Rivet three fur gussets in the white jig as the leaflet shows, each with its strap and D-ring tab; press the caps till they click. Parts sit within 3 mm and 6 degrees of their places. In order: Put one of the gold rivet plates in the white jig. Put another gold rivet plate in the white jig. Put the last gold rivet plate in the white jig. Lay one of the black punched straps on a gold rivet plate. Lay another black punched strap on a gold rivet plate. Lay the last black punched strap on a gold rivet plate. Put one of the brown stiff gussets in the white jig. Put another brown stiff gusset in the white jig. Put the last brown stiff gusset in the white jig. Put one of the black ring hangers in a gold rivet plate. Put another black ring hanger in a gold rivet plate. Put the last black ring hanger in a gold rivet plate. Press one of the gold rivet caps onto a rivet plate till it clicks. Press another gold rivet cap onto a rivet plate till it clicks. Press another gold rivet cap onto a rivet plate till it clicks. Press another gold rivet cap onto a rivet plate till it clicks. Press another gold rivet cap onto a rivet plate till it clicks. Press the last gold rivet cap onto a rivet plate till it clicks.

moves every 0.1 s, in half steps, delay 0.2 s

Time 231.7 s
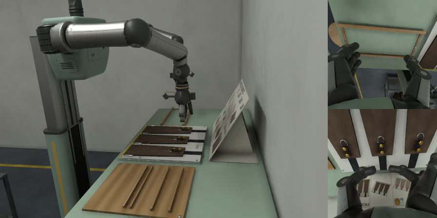C516 R518595540501600500521500598026t500477629i523602629m500521631r477596634e475494486 L518586643500600499478499402105t500562645i523440647m500439646r477439646e470490693

done
